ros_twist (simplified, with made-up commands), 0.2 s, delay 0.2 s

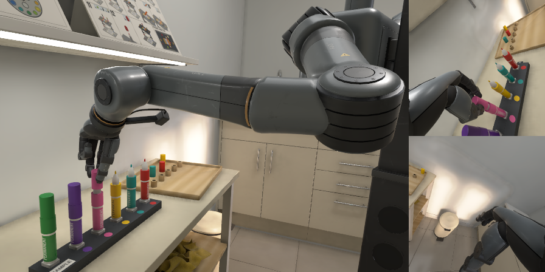R 380 -423 282, 0 -1 -100, 100 -1 0, 96, tips 17 -13 122, 29 106 123, 6 107 125, -18 107 121. L 341 550 158, 12 13 -98, -97 20 -9, 13, tips 17 -33 123, 25 -63 124, 6 -63 124, -14 -43 56. Base. Camera -230 814 358, 69 -70 -18, -71 -71 4

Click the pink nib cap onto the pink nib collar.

right_twist: {linear: {x: 0.000, y: 0.000, z: 0.000}, angular: {x: 0.00, y: 0.00, z: 0.00}}
right_gripper: {position: 0.096}
right_thumb: {thumb_x: 0.000, thumb_y: 0.000, thumb_z: 0.000}
right_index: {index_x: 0.000, index_y: 0.000, index_z: 0.000}
right_middle: {middle_x: 0.000, middle_y: 0.000, middle_z: 0.000}
right_ring: {ring_x: 0.000, ring_y: 0.000, ring_z: 0.000}
left_twist: {linear: {x: -0.001, y: -0.002, z: -0.040}, angular: {x: 0.00, y: 0.00, z: 0.00}}
left_gripper: {position: 0.000}
left_thumb: {thumb_x: 0.000, thumb_y: 0.000, thumb_z: 0.000}
left_index: {index_x: 0.000, index_y: 0.000, index_z: 0.000}
left_middle: {middle_x: 0.000, middle_y: 0.000, middle_z: 0.000}
left_ring: {ring_x: 0.000, ring_y: 0.000, ring_z: 0.000}
cmd_vel: {linear: {x: 0.000, y: 0.000}, angular: {z: 0.00}}
